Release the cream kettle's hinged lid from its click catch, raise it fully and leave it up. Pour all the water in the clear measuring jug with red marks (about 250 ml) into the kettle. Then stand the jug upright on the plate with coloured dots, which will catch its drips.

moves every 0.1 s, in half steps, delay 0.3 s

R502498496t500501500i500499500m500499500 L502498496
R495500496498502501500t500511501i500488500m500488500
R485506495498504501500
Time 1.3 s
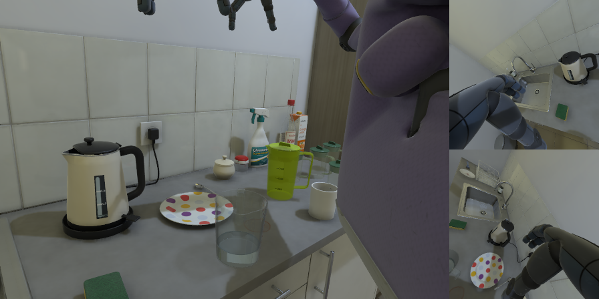C515 R517472452501600499400501508083t517489604i526592607m507592607e594470479 L486479356500600500600500493083t517511604i526408607m507408607e512447278

R467518493496508505500t500508501i500489500m500489500
R443530489493512507500t500506500i500496500m500496500
R426538488491518508500t500503500i500499500m500500499
R415544486490520511500t500513501i500493500m500497500
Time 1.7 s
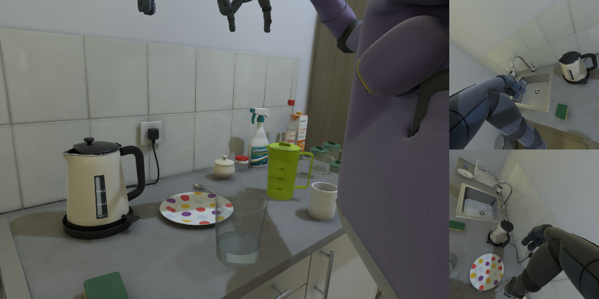C515 R514473452500600498401500510068t517499605i526582607m507582607e592471479 L486479356500600500600500493083t517511604i526408607m507408607e512447278

R412544485490520511500t500502500i500499500m500499500
R412544485489520512500t500512500i500491500m500495500
R412546485489520512500t500496500i500500499m500500499
R412548485490522511500t500496500i500501500m500501500
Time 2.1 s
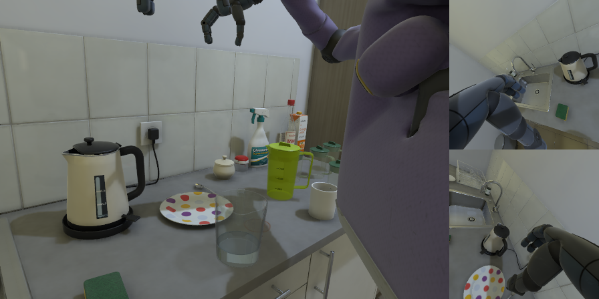C515 R497483449493599492403495524056t517506606i526578607m507578607e581479477 L486479356500600500600500493083t517511604i526408607m507408607e512447278

R412546485490522511500i500502500m500502500
R412546485489520512500
R412546485489520512500
R412546485490522511500
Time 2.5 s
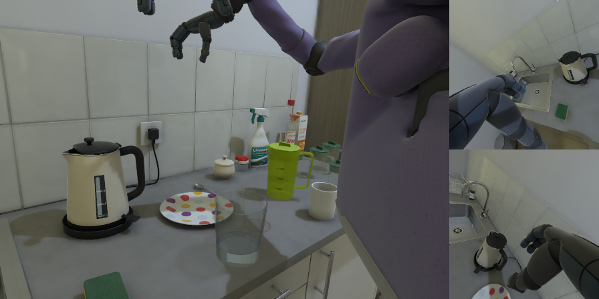C515 R477494446484598485408491539056t517505606i526577606m507577606e568488472 L486479356500600500600500493083t517511604i526408607m507408607e512446278

R412544485490522511500
R410546486489520512500e444522450
R411546488490520514500
R411544488491522513500
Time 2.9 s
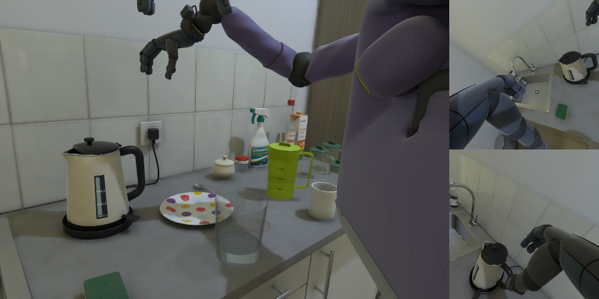C515 R457504443474595480416489554058t517504606i526577606m507577606e555496463 L486479356500600500600500493083t517511604i526408607m507408607e512446278

R415548486490522511500 L503498498
R418550486489522512500
R433558488489520512500
R457566492490520511500
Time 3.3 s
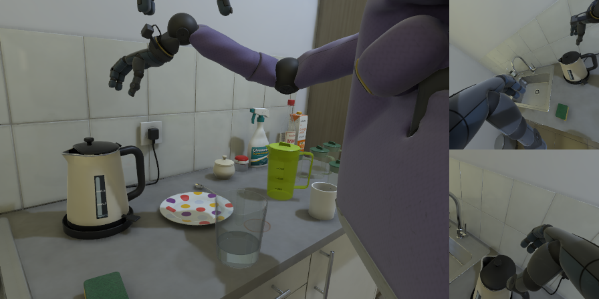C515 R437515440464591478427487567058t517504606i526577606m507577606e543501451 L486479356500600500600500493083t517511604i526408607m507408607e512446278

R481560496492518510500
R496542500495512508500
R503520501498506504500
R504506500498502501500
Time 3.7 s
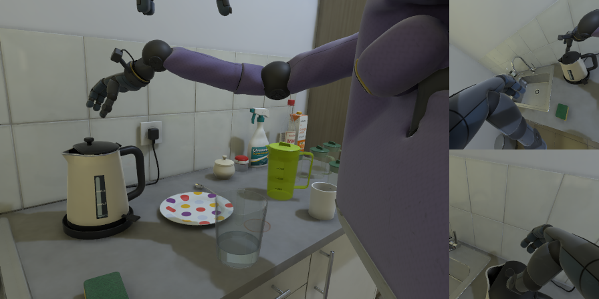C515 R424529438454586477438488578058t517504606i526577606m507577606e534504438 L486479356500600500600500493083t517511604i526408607m507408607e512446278

hold
hold
hold
hold
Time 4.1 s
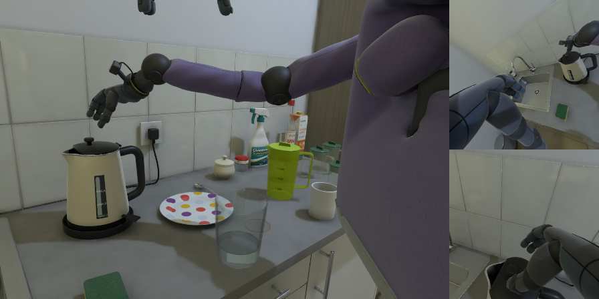C515 R423534438451584477442488580058t517504606i526577606m507577606e534507435 L486479356500600500600500493083t517511604i526408607m507408607e512446278

hold
R505492497
R507492496
R505494497
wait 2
R502498496i500499500m500499500
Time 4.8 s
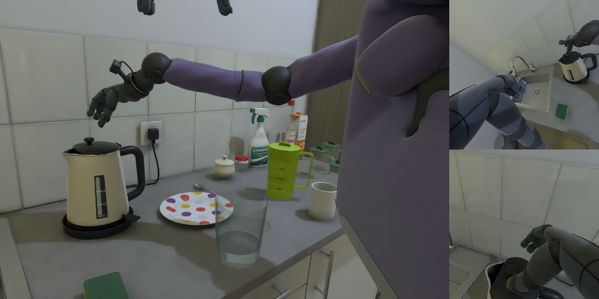C515 R423533438451584477442488581058t517504606i526577606m507577606e535507436 L486479356500600500600500493083t517511604i526408607m507408607e512446278

R501506497t500503500i500495500m500495500
R495516496
R490530495i500495500m500495500
R484540494t500503500i500495500m500495500
R485540495t500503500i500495500m500495500
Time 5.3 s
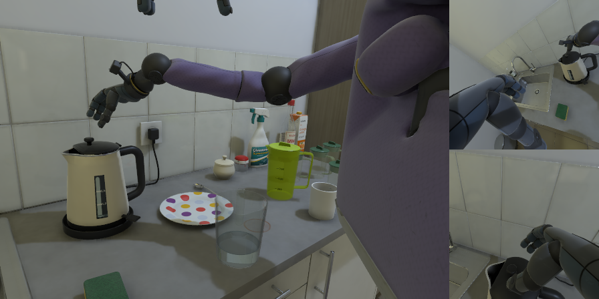C515 R423534438451584477442488580056t517504606i526576606m507576606e534507435 L486479356500600500600500493083t517511604i526408607m507408607e512446278

R487532494t500503500i500495500m500495500
R490522492t500503500i500495500m500495500
R493514493t500504500i500495500m500495500
Ri500495500m500495500
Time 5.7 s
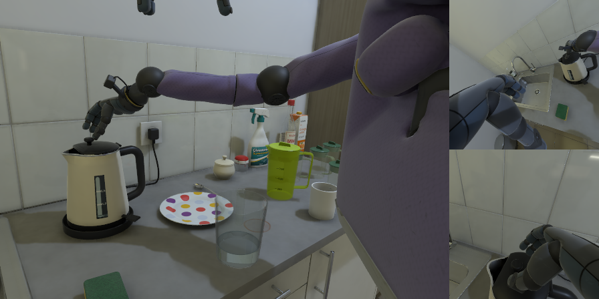C515 R420542437451584477442488580046t517507606i526569607m507569607e531506430 L486479356500600500600500493083t517511604i526408607m507408607e512446278

Rt500504500i500495500m500495500
Rt500505500i500495500m500495500
Rt500505500i500495500m500495500
Rt500505500i500495500m500495500
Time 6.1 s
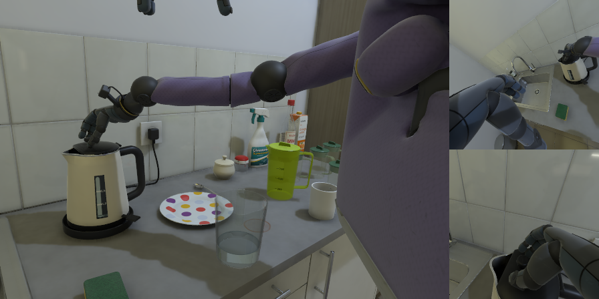C515 R417547436451584477442488580036t517512606i526563607m507563607e528504425 L486479356500600500600500493083t517511604i526408607m507408607e512446278

Rt500506500i500495500m500495500
R505496497t500506500i500495500m500495500
Rt500506500i500495500m500501500
Rt500506500i500494500
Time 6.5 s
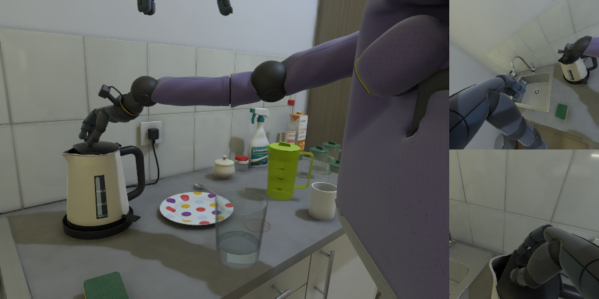C515 R417547436451584477442488580026t517516606i526557607m507557607e528504425 L486479356500600500600500493083t517511604i526408607m507408607e512446278

Rt500501500
hold
Rt500500499i500493499
R506490498498500504500m500502499
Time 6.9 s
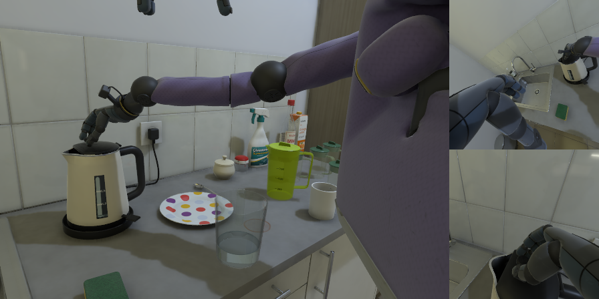C515 R417547437451584477442488580017t517522606i526555607m507555607e528504425 L486479356500600500600500493083t517511604i526408607m507408607e512446278

R509486499496500505500
R510482501494500509500i500496500
R513480501492500510500t500506499i500496498m500497499
R516474506490500514500t501511498i500492497m500495498
R520472509486500516500t501514497i500490496m500494498e526516538
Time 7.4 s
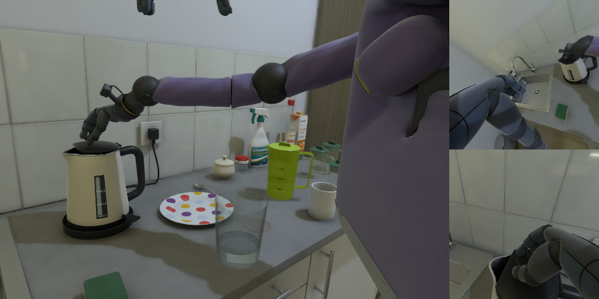C515 R418546437450583476442488581018t517521606i526554607m507554607e529505426 L486479356500600500600500493083t517511604i526408607m507408607e512446278

R526468514484500520500t500510498i500492497
R532466520482500524500t500507498i500493497m500496498
R537470524480500525500
R539474525480500525500t500508498i500492497m500495498
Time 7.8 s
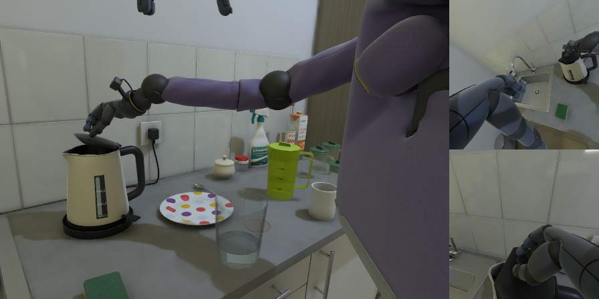C515 R420541438442576469443490582014t517524605i526554607m507554607e535510433 L486479356500600500600500493083t517511604i526408607m507408607e512446278

R539480525482500524500t499507498
R537486524482500521500t499506499
R532492520486500519500m500496499
R528494518488500515500t498505499i500492497
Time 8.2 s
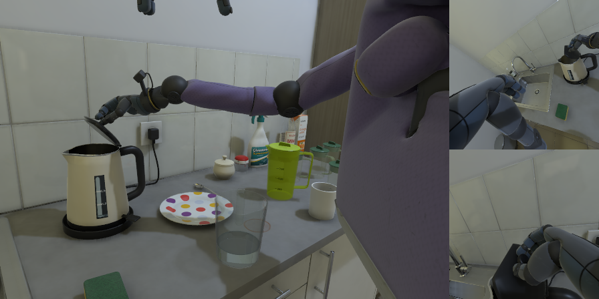C515 R426535444430559459445492583013t518525605i526554607m507554607e545516443 L486479356500600500600500493083t517511604i526408607m507408607e512446278

R524494515493500512500t497506498i500491496m500495498
R522496512495500510500t497507498
R517496508494500509500t498509498i500490496m500494498
R513496506494502506500t498509498
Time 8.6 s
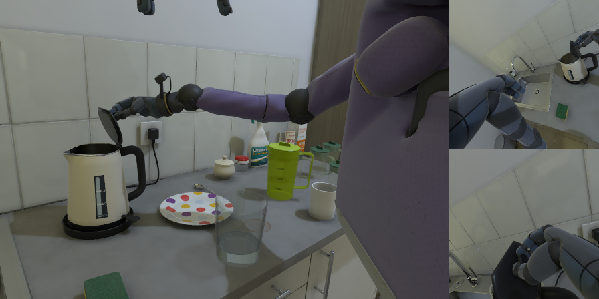C515 R432534449423543453446495584014t519525605i526554607m507555607e553520447 L486479356500600500600500493083t517511604i526408607m507408607e512446278

R509496504
hold
hold
hold
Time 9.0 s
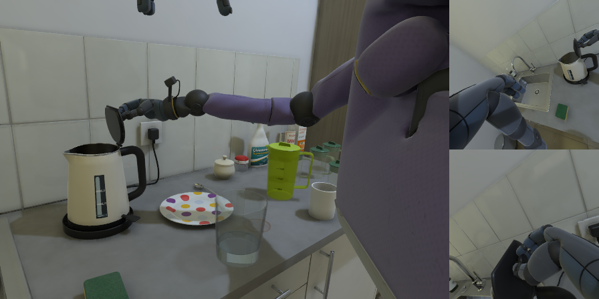C515 R435534451421535451446496584014t518525605i526554607m507554607e557522448 L486479356500600500600500493083t517511604i526408607m507408607e512446278

Rt498507498i500493497m500496498
Rt499503499i500498499m500499499
Rt500499500i500501500m500501500
Rt500497500i500503500m500503500
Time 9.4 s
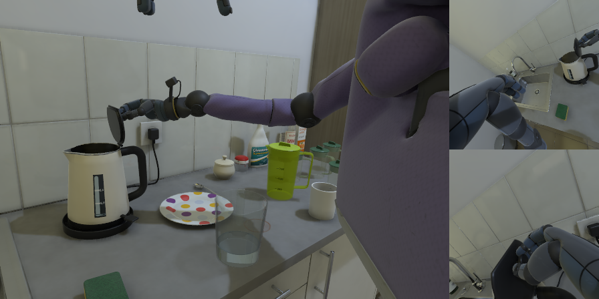C515 R435534451420535451446496584013t518525605i526554607m507554607e557522448 L486479356500600500600500493083t517511604i526408607m507408607e512446278

Rt500495500i500505500m500505500
R504496500t499483500i500517499m500519499
Rt499477499i500519499m500520499
Rt499485500
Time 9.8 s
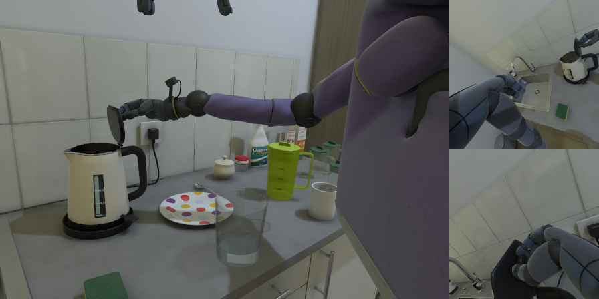C515 R435534451420535451446496584018t518522605i526555607m507555607e557522448 L486479356500600500600500493083t517511604i526408607m507408607e512446278

Rt499495500m500506500
Ri500501500m500501500
Rt500502500
hold
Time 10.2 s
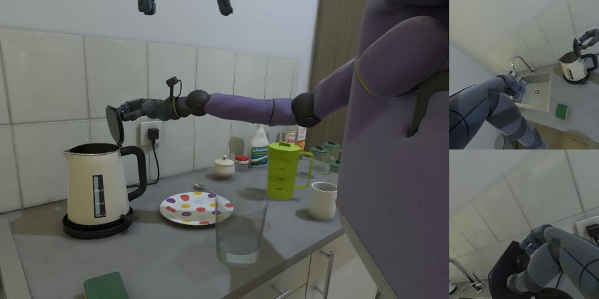C515 R435534452420536451446496584055t517503605i526574607m507574607e557522449 L486479356500600500600500493083t517511604i526408607m507408607e512446278

Rt500501500
R505496497
hold
hold
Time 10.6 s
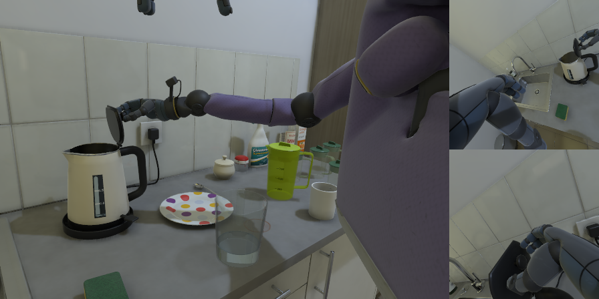C515 R435534452420536451446496584055t517505606i526575607m507575607e557522449 L486479356500600500600500493083t517511604i526408607m507408607e512447278

R504496500
R513492506
R525486513
R541480519499498503500
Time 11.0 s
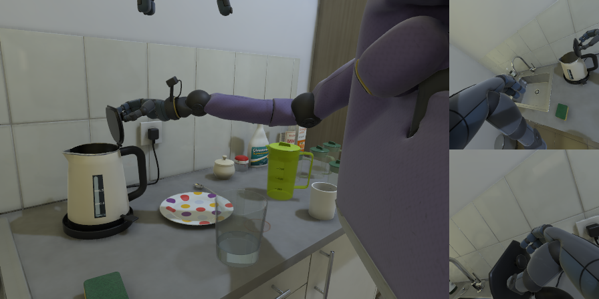C515 R435534452420536451446496584055t517505606i526575607m507575607e558522449 L486479356500600500600500493083t517511604i526408607m507408607e512447278

R556480517495494503500
R568488495485486507500
R574498471478480510500
R576506456474476512500
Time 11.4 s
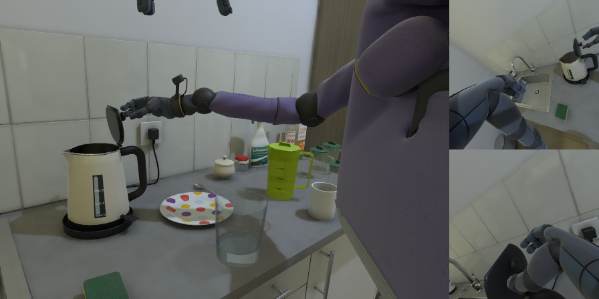C515 R442531455420535450446496584055t517505606i526575607m507575607e566521455 L486479356500600500600500493083t517511604i526408607m507408607e512446278

R576508452473476513500
R580516454473476513500
R585522455471476511500
R591534461473478510500
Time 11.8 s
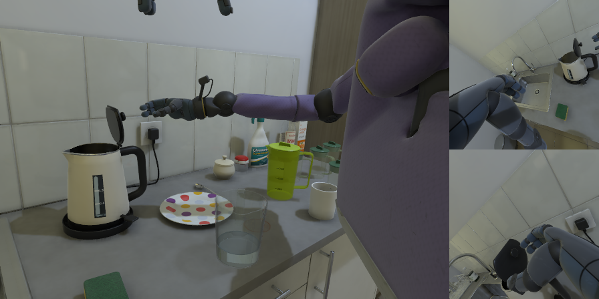C515 R455531451426522437436504577055t517505606i526575607m507575607e577519461 L486479356500600500600500493083t517511604i526408607m507408607e512447278

R596544467476482511500e551490510
R595554475479488508500e549504499
R591560480483492506500
R588564489485494507500
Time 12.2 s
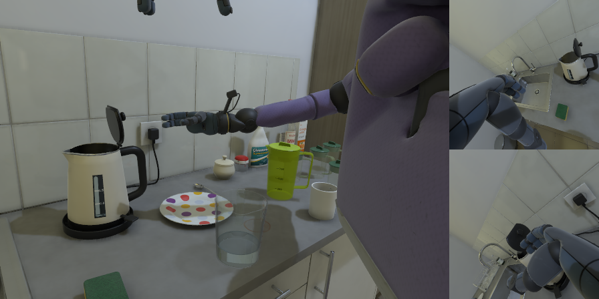C515 R473536442436502423424513563055t517505606i526575607m507575607e589513468 L486479356500600500600500493083t517511604i526408607m507408607e512447278

R586568493487496506500
R579564494489498505500
R574558493490498504500
R554542496492498503500
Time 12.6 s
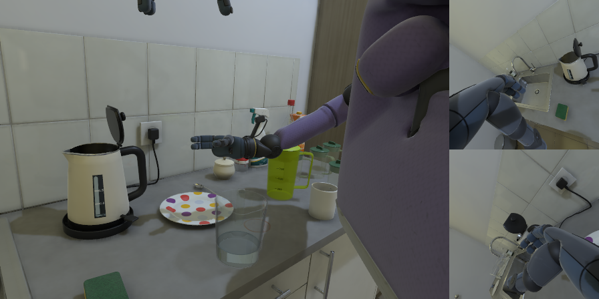C515 R493549439442488420419517556055t517505606i526575607m507575607e600514467 L486479356500600500600500493083t517511604i526408607m507408607e512447278

R536526496494498502500
R515510498
hold
hold
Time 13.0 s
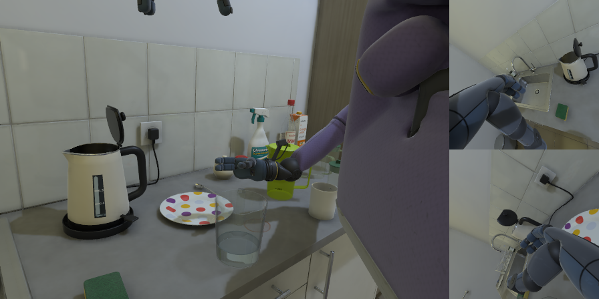C515 R509561438443480420418519554055t517505606i526575607m507575607e605518465 L486479356500600500600500493083t517511604i526408607m507408607e512447278

R503496498
Rt501501500i500501500m500501500
Rt518510501i500508500m500508500
Rt540531493i500527497m500527497
Rt546551478i500539490m500539490
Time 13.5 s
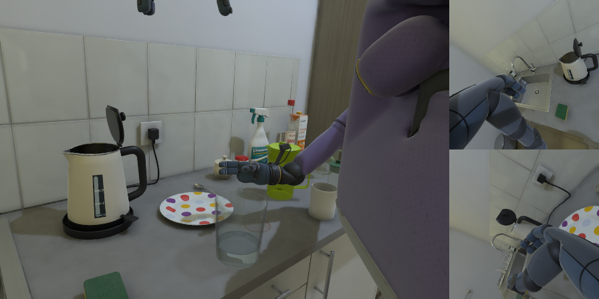C515 R510563438444479420417519553055t517505606i526575607m507575607e605518464 L486479356500600500600500493083t517511604i526408607m507408607e512447278

Rt528564464i500541483m500541483
Rt499558462i500530481m500530481
Rt486538475i500515489m500515489
Rt492516488i500505495m500505495
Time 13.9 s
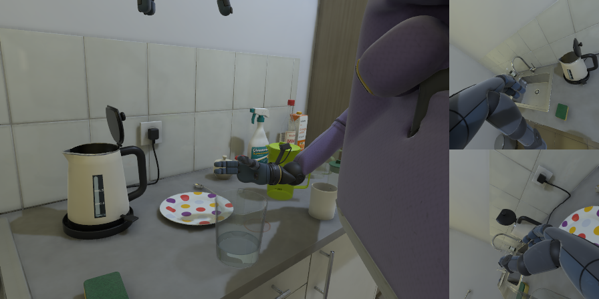C515 R511563438444479420417519553054t553529601i526598605m507598605e605518464 L486479356500600500600500493083t517511604i526408607m507408607e512447278

Rt497504496i500494504m500494504
Rt501499500i500478513m500478513
Rt502497503i500463514m500463514
Rt502496504i500463510m500463510
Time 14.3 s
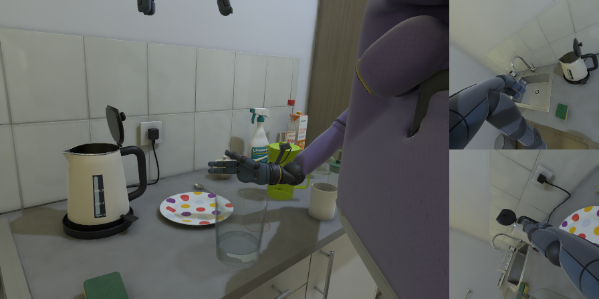C515 R511563438444479420417519553026t556585564i526627588m507627588e605518464 L486479356500600500600500493083t517511604i526408607m507408607e512447278

Rt502497503i500471502m500471502
Rt501498501
hold
hold
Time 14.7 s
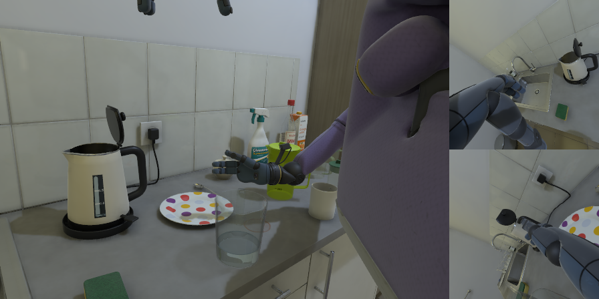C515 R511563438444479420417519553000t558583567i526594603m507594603e605518464 L486479356500600500600500493083t517511604i526408607m507408607e512447278

R500506493i500484497m500484497
R500516486
R499532477i500485497m500485497
R499548469i500486495m500486495
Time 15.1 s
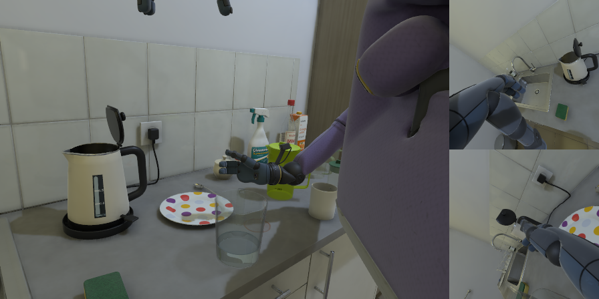C515 R511563438444479420417519553000t559581568i526579602m507579602e605518464 L486479356500600500600500493083t517511604i526408607m507408607e512447278

R497558459i500487494m500487494
R497558454i500487493m500487493
R498542452i500488492m500488492
R499522453i500489491m500489491
